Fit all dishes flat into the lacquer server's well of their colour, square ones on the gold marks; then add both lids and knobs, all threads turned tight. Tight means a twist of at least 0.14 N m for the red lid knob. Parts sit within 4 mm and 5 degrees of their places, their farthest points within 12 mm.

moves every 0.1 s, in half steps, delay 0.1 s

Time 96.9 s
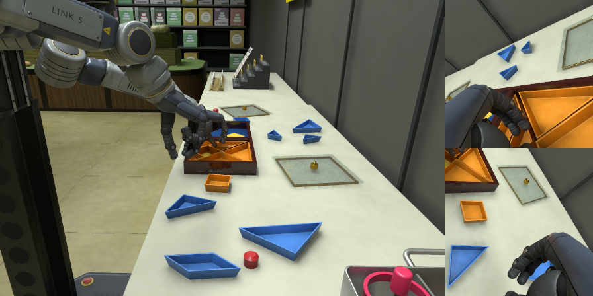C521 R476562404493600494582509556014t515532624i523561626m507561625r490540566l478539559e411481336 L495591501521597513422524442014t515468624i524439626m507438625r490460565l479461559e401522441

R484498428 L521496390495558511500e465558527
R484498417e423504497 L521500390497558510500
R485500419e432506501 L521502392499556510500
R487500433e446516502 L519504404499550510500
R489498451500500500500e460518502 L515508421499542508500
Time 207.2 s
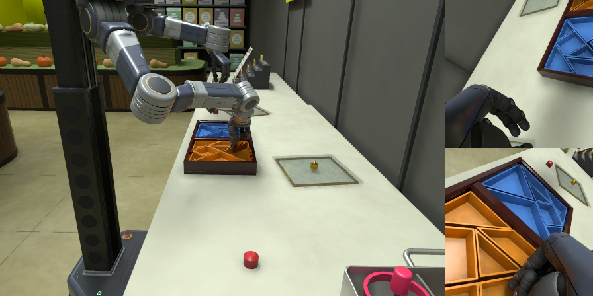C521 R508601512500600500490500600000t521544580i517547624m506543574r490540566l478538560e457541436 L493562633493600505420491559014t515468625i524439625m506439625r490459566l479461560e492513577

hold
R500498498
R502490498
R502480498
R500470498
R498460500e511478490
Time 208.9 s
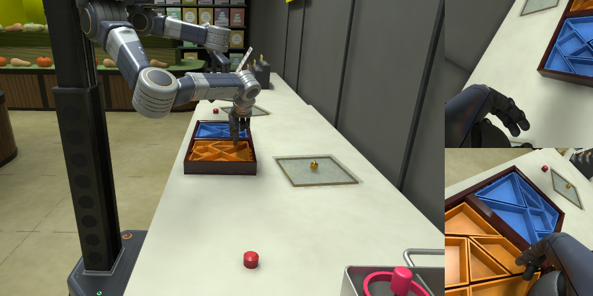C521 R508593512500600500490500600063t516508625i520594627m504579623r490540566l478539560e458537434 L493562633493600505420491559014t515468625i524439625m506439625r490459566l479461560e492513577

Rt500487497m502518500
Rt500495499l501501500
hold
hold
hold
R509490495500508500500t500509501i500496501m500495500
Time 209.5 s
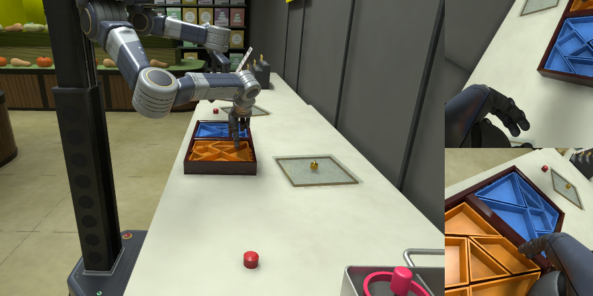C521 R508593512500600500490500600096t515488623i523605624m506606625r490540566l479539560e458537434 L493562633493600505420491559014t515468625i524439625m506439625r490459566l479461560e492513577

R523482491500518500500t500516501i500488501m500487500
R536486485500528500500t500515501i500487501
R550492479502538500500t500512500i500489500m500488500
R565494473502548500500t500513500i500490499m500488500
R574498469502554500500t500514500i500490500m500488500e506494499
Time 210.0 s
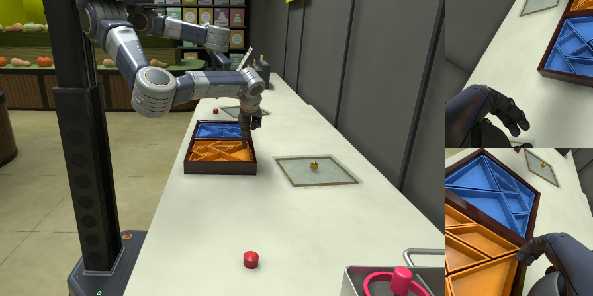C521 R519590508500600501516499599070t515506624i523590626m506591625r490540566l479539560e458536433 L493562633493600505420491559014t515468625i524439625m506439625r490459566l479461560e492513577

R578498469502556498500t500514500i500489500m500488500e510490501
R578498469502556498500i500488500m500488500e513492504
R580498469502558498500t500502500i500490500m500495500
R578498469500558498500t500502500i500495500m500495500
R579498471500558498500t500502500m500498500
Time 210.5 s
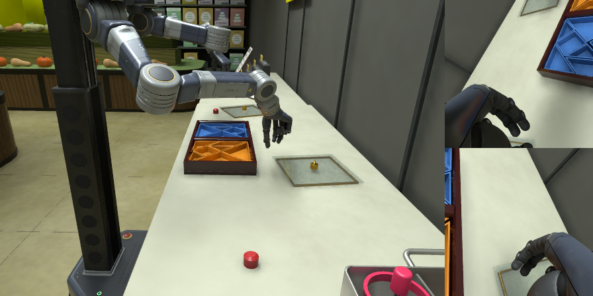C521 R541590498501600502565498576039t515520624i523574625m506575625r490540566l479539560e460534433 L493562633493600505420491559014t515468625i524439625m506439625r490459566l479461560e492513577

R580498469501558496500t500512498i500496499m500494499r500501498l500500498
R578498469501558496500t500502500i500498500m500499500r500501500l500500499e534484526
R577498471499556496500t500498500i501500500
R569500474499550496500r500500501l500500501
R557504478500542498500i500501500
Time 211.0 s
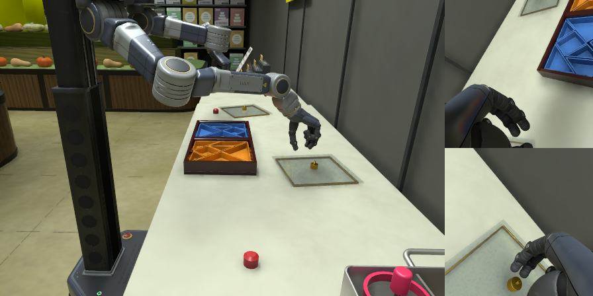C521 R564590490504600502595495531033t515524624i524572625m506572625r490541566l479539559e468531440 L493562633493600505420491559014t515468625i524439625m506439625r490459566l479461560e492512577

R538512485498528498500
R519518493498516498500
R506512497
hold
R496500501
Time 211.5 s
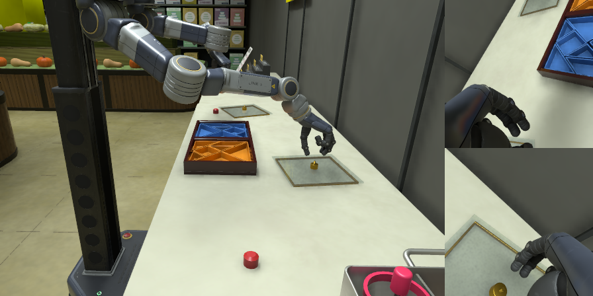C521 R572593487505600501599495512036t515522624i523572625m506572625r490540566l478539560e474531447 L493562633493600505420491559014t515468625i524439625m506439625r490459566l479461560e492512577

hold
R498498500500502500500
R498498500
R498506500
R496520503
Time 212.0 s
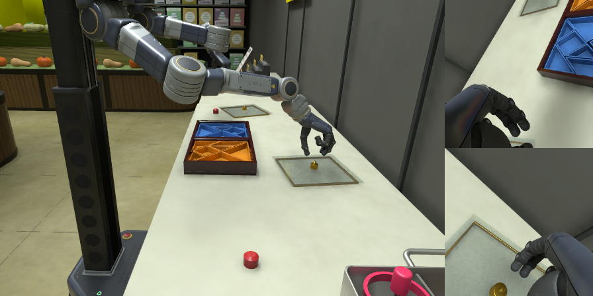C521 R572593487505600501599495511036t515522624i523572625m506572625r490540566l478539560e474531447 L493562633493600505420491559014t515468625i524439625m506439625r490459566l479461560e492512577

R496530503
R498532500
R498530500e504506512
R498524500
R498514498
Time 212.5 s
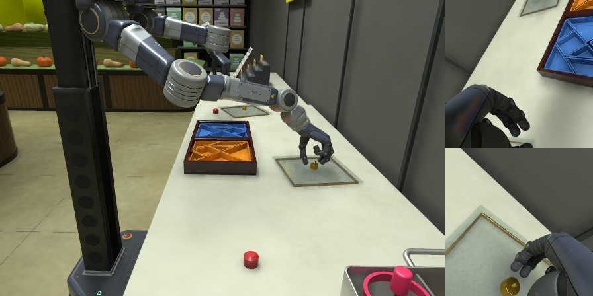C521 R572602487505600501599495511036t515522624i523572625m506572625r490540566l478539560e474534449 L493562633493600505420491559014t515468625i524439625m506439625r490459566l479461560e492513577

R496508501
R498504500
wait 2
R496498501
hold
Rt500505500i500495500m500495500
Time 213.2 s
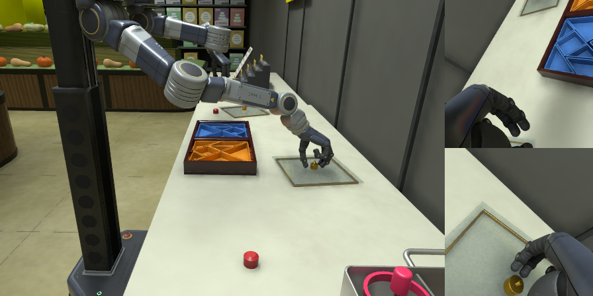C521 R572604487505600501599495511036t515522624i523572625m506572625r490540566l478539560e474535450 L493562633493600505420491559014t515468625i524439625m506439625r490459566l479461560e492513577

hold
Ri500495500m500495500
Rt500504500i500495500m500495500
Rt500503500i500495500m500495500
Rt500504500i500495500m500495500
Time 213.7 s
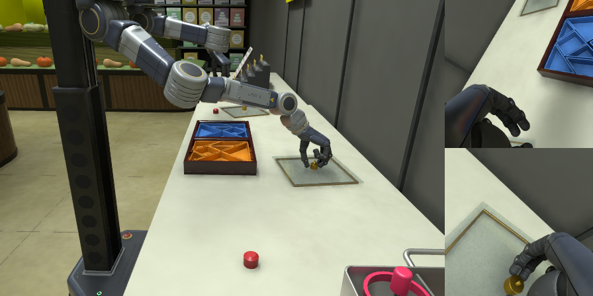C521 R572604487505600501599495511023t515527624i524565625m506566625r490540566l478539560e474535450 L493562633493600505420491559014t515468625i524439625m506439625r490459566l479461560e492513577

Rt500504500i500495500m500501500
Rt500499500i500495500
Rt500504499i500498499m500497499
Rt501512497i499495498m500492498r500500497l501500498
hold
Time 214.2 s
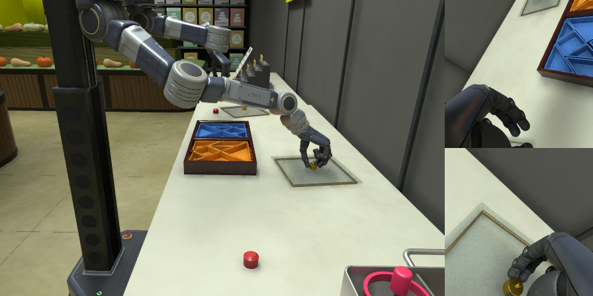C521 R572604487505600501599495511019t515528624i524561626m506563625r490540566l478539560e474535450 L493562633493600505420491559014t515468625i524439625m506439625r490459566l479461560e492513577

Rt501511497m500496498r500500497l501501497
Rt501512496i499495498m500495498r500500497l501500497
Rt501514496i499494498m499494498
Ri499493498r500500497l500500498
Rt501515496i499492498m499492498r500500497l500500498
Rm500492497l500500498
Rt501516495r500501497l500501498
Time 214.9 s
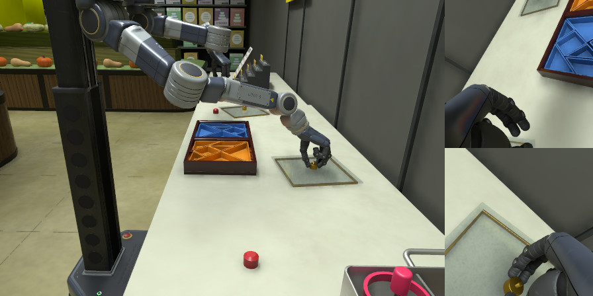C521 R572604487505600501599495511017t515530624i524561625m506562625r490540560l479540554e474535450 L493562633493600505420491559014t515468625i524439625m506439625r490459566l479461560e492513577

Rl500501498
Ri498492497
R498488500t501517494m500492496r500501499l500501499
R498468500t501518494r500501499l500501499
R490446501500496500500t502519494i499491497m500491496
R474430504500488500500t502520493i499490497m499490496r499501499
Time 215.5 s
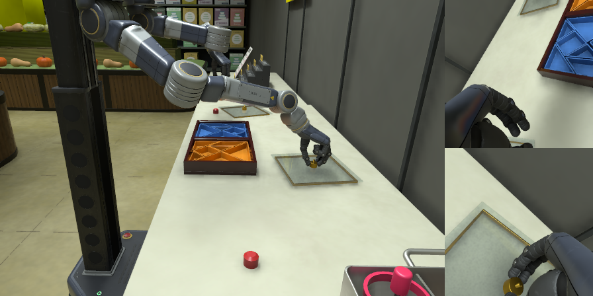C521 R572601487505600501599495511016t515530624i523561625m506562625r490542557l478541552e474534449 L493562633493600505420491559014t515468625i524439625m506439625r490459566l479461560e492513577

R449432511500474500500e475482449
R420446519500456500500e459488439
R398466524500446500500e448500443
R391484527500440500500e445508451
R389494528500438502500e448510461
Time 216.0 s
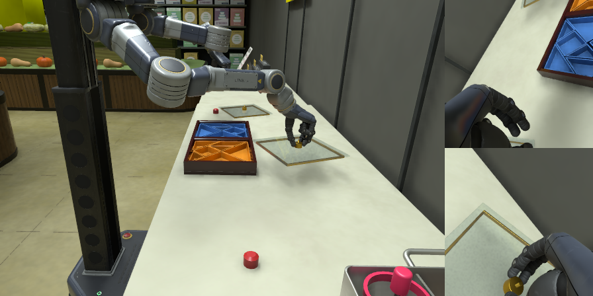C521 R555586491505600502591494541016t516531624i524561625m506562625r489542556l478542551e464531435 L493562633493600505420491559014t515468625i524439625m506439625r490459566l479461560e492512577

R391498527500440502500e453510468
R391500527502440502500e456510476
R389500530502440502500e461510481
R389498530500440502500
R391498527500438502500
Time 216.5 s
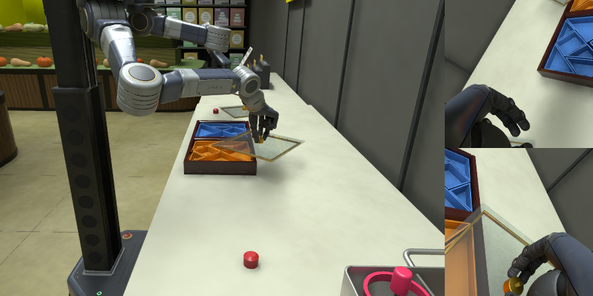C521 R525586499503600504554495584016t516531624i524561625m506562625r489542556l478542551e450534426 L493562633493600505420491559014t515468625i524439625m506439625r490459566l479461560e492512577

R399500526500442502500e481506493
R408502523500450502500e487502496
R428506518500460502500e494502499
R453512513500474500500e498506502
R475512508500486500500e501506504
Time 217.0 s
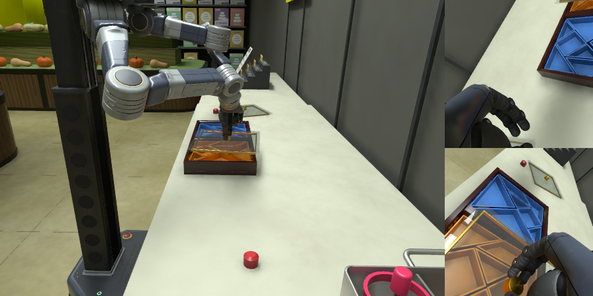C521 R500586505501600505508495600016t516531624i524561625m506562625r489542556l478542551e444535424 L493562633493600505420491559014t515468625i524439625m506439625r490459566l479461560e492512577

R488506504e503504504
Re502500502
hold
hold
hold
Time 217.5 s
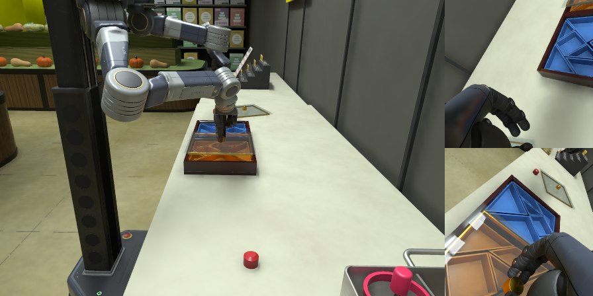C521 R497588506500600505501495600016t516531624i524561625m506562625r489542556l478542551e444536424 L493562633493600505420491559014t515468625i524439625m506439625r490459566l479461560e492512577

hold
R498498502
hold
hold
hold
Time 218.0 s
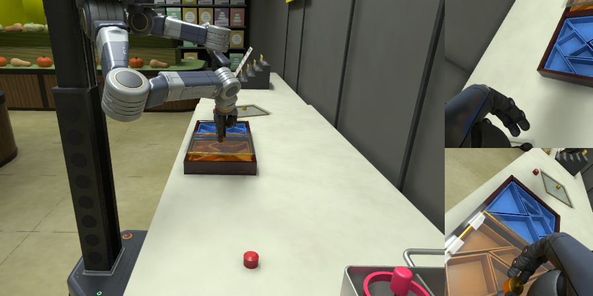C521 R497588506500600505502495600016t516531624i524561625m506562625r489542556l478542551e444536424 L493562633493600505420491559014t515468625i524439625m506439625r490459566l479461560e492512577

R498504500502500500500
R498512500504498499500
R498516500
R498516500
R496514501t501519494i497489496
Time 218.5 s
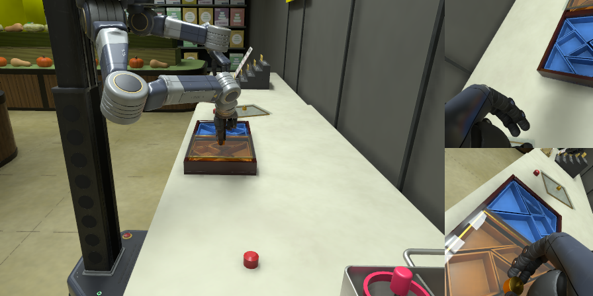C521 R497591506500600507501493600016t516531624i524561625m506562625r489542556l478542551e443538425 L493562633493600505420491559014t515468625i524439625m506439625r490459566l479461560e492512577

R498510500
R498508500
R498506500
hold
R498502500
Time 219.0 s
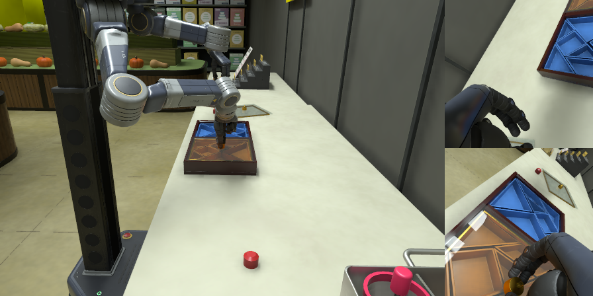C521 R496594506500600507501493600016t515530624i523561625m505562625r489542556l478542551e442539426 L493562633493600505420491559014t515468625i524439625m506439625r490459566l479461560e492512577

hold
hold
R498498500
hold
hold
hold
R498498500
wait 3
Rt501519494i499490497 L500500502500498500500i500499500
Rt500509497i500495498m500495498 L510510515500490498500t500509500i500490500m500491500e503484510
Rt500499500i500501500m500501500 L520520529498480498500t500511500i500489500m500489500e508464517
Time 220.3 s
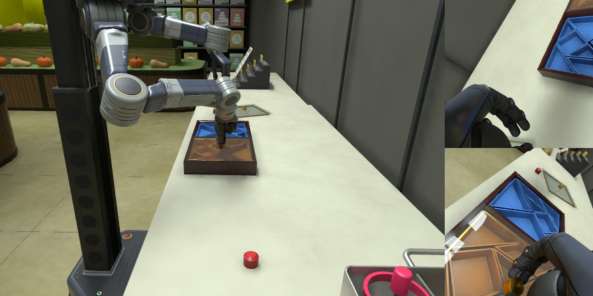C521 R497594506500600507501493600016t515530624i523561625m505562625r489542556l478542551e442539426 L494562633493600505419491557014t515468625i524439625m506438625r490459566l479461560e492512577

Rt500498500i499502500m500502500 L535532548497468496500e510452529
Rt500498500i499503500m500503500 L547542564497456494500i500496500e507468537
Rt500497500i500504500m500504500 L557552577499446492500e501506538
R498500500t500492500i500509500m500508500r500499502l500499502 L565558586499440490500
Rt500493500r500499504l501498503 L569562587501438490500
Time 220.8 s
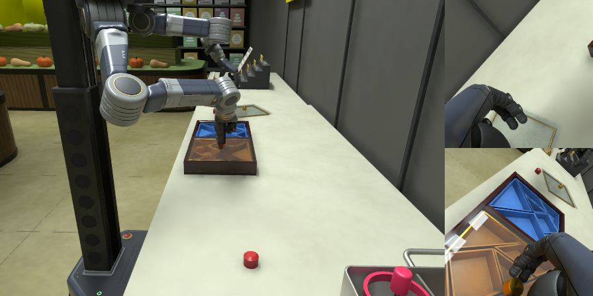C521 R497594506500600507501493600024t515527624i523565625m505566625r489542556l478542551e442539426 L507574650497600500402497522036t515479625i524428625m506428625r490459566l479461560e494506586

R498496500t500496500i500506500m501505500r501497505l501497504 L566560586503438490500
R498482500i501502500r500499506l501499505 L561556578503442492500e496522527
R497466494r500500504 L552552569503450492500e495516523
R494448475498510500500r500501503l500500503 L535546548503464494500
R493436449498522500500r500500502 L520536527503478495500
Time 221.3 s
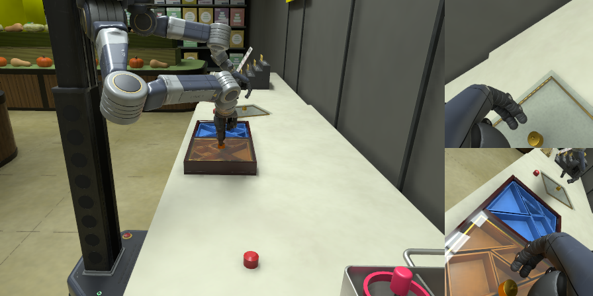C521 R496589505500600506502494600036t515521624i524572625m506572625r490540563l479539557e442538425 L524590671504600500405504470036t515479625i524428625m506428625r490459566l479461560e493512595

R489440419496532501500r500500502l500500502 L508520511
R486450397494540501500e420464461
R486458387492544503500r500500501e412464466
R486464387492544503500e414470478
R488466389494544503500e419470485
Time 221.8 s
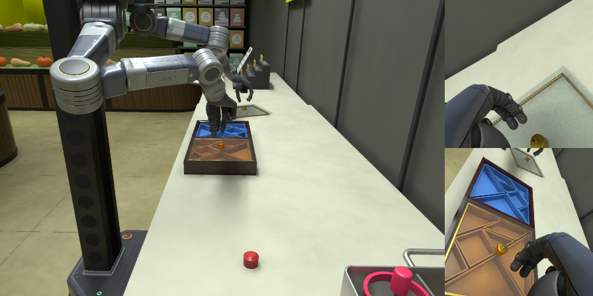C521 R493574479501600501537499593036t515521624i524572625m506572625r490541566l478539560e423529415 L526593673505600502407505464036t515479625i524428625m506428625r490459566l479461560e492515596

R488466389495544505500e426468490
R488466387493544505500e435470495
R488466389493544505500e445468498 L498500500
R488470401495540505500e458472500
R490474417497534505500e470476500
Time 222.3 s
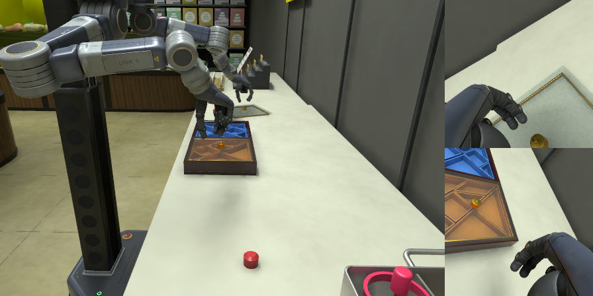C521 R490565448496600496572506569036t515521624i524572625m506572625r490540566l478539560e402521413 L526594673505600502407505464036t515479625i524428625m506428625r490459566l479461560e492515596

R493480436497526505500
R494486456496518503500
R497492478
hold
R498500500500500500500
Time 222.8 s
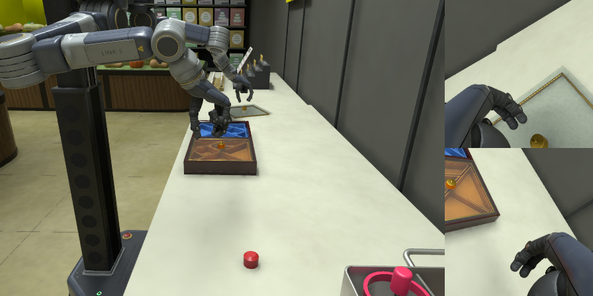C521 R489561435493600495583509555036t515521624i524572625m506572625r490540566l478539560e396517413 L526594673505600502407505464036t515479625i524428625m506428625r490459566l479461560e492515596

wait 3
R498498502 L498498500
hold
L498498500
hold
hold
L498514500
L500528498
L500532500
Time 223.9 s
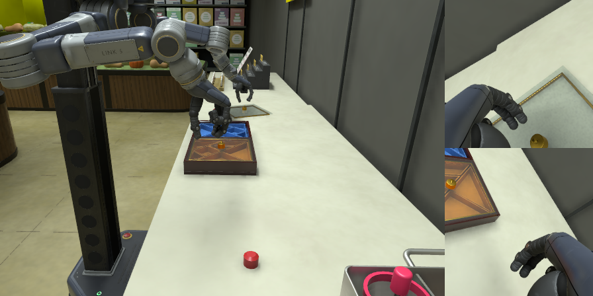C521 R489561435493600495583509555036t515521624i524572625m506572625r490540566l478539560e396517413 L526595673505600502407505464036t515479625i524428625m506428625r490459566l479461560e492516596

L500530500
L498526500
L498520500e497506506
L496514501
L498506500
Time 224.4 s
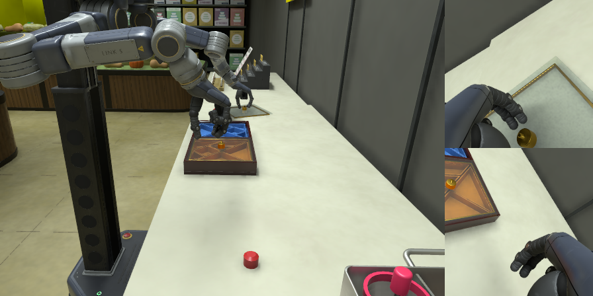C521 R489561435493600495583509555036t515521624i524572625m506572625r490540566l478539560e396517413 L526603673505600502407505464036t515479625i524428625m506428625r490459566l479461560e490520598

L498502500
hold
hold
Lt500494500i500504500m500504500
Lt500493500i500505500m500505500
Lt500493500
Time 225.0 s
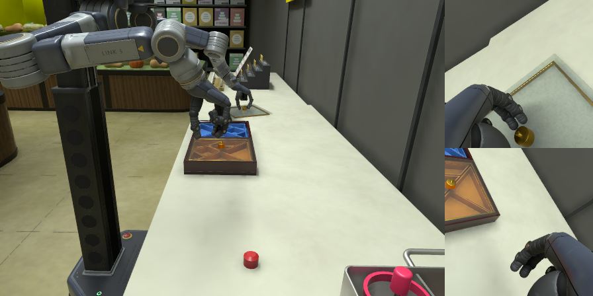C521 R489561435493600495583509555036t515521624i524572625m506572625r490540566l478539560e396517413 L526604673505600502407505464031t515476625i524430625m506429625r490459566l479461560e490520598

Lt500494500i500505500m500505500
Lt500495500i500505500m500505500
Lt500496500i500505500m500505500
Lt500499500i500501500m500501500
Lt500491497i499503499m500503498r500500499l500499499
Lt501483494i499506498m500506497r500500497l501500497
